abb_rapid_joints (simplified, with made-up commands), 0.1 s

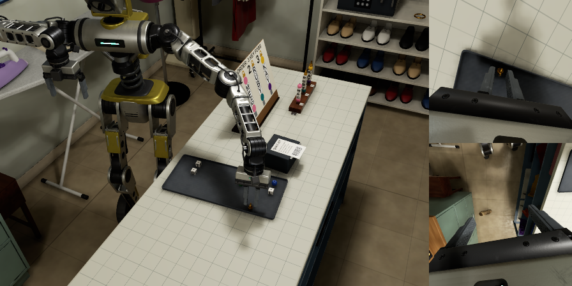R joints 118 29 -94 110 -64 90 -100, 356 -69 332, 0 0 -100, 0 100 0, 110. L joints 55 58 -59 38 -93 63 -31, 498 589 39, 26 -3 -97, -8 -100 0, 24. Torso joints 472. Base. Camera 1460 680 1113, -75 -16 -64, -18 98 -4
T_ROB_R: MoveAbsJ [117.7,29.2,-94.5,110.2,-64.2,90.4,-99.9], v10, fine, tool0;
T_ROB_R: g_MoveTo 110.0;
T_ROB_L: MoveAbsJ [54.6,57.8,-58.8,38.0,-93.2,63.0,-31.0], v10, fine, tool0;
T_ROB_L: g_MoveTo 23.7;
Set_torso [471.9];
Set_base [0.0,0.0,0.0];

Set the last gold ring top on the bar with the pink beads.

T_ROB_L: MoveAbsJ [54.3,56.5,-58.8,35.9,-93.2,62.0,-31.7], v100, fine, tool0;
